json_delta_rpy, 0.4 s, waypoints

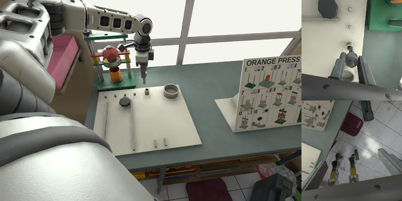R 505 -211 406, 0 0 -100, 0 -100 0, 110. L 478 428 140, 0 0 -100, 79 61 1, 26. Base. Head 41 48. Camera 99 52 540, 50 44 -74, 66 -75 0

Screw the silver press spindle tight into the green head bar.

{"right": {"position": {"x": -0.2, "y": 0.1, "z": 0.4}}, "left": {"position": {"x": -17.7, "y": 60.8, "z": 122.6}, "rotation": {"roll": -0.4, "pitch": 0.3, "yaw": 27.7}, "grip": 0.00}}
